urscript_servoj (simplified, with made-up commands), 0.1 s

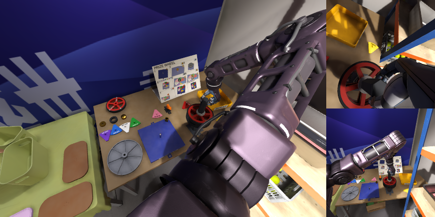R joints 15 115 -61 101 99 -53 135, 231 -550 278, 33 26 -91, -70 -58 -42, 32, tips 12 13 104, 20 58 105, 5 59 105, -8 36 47, -18 35 43. Torso joints 820. Base. Head -48 50. Camera 101 -62 757, 43 -48 -77, -74 -67 0
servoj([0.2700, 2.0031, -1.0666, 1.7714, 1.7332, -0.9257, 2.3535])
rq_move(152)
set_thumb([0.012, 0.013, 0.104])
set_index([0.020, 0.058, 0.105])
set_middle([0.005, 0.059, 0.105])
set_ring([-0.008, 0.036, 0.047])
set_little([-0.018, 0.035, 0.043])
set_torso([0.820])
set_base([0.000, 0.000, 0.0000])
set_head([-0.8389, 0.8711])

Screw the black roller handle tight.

servoj([0.2444, 1.9852, -1.0259, 1.7420, 1.8511, -0.9993, 2.7252])
rq_move(199)
set_thumb([0.014, 0.030, 0.102])
set_index([0.019, 0.049, 0.103])
set_middle([0.005, 0.049, 0.102])
set_ring([-0.008, 0.035, 0.048])
set_base([0.000, 0.000, -0.0002])
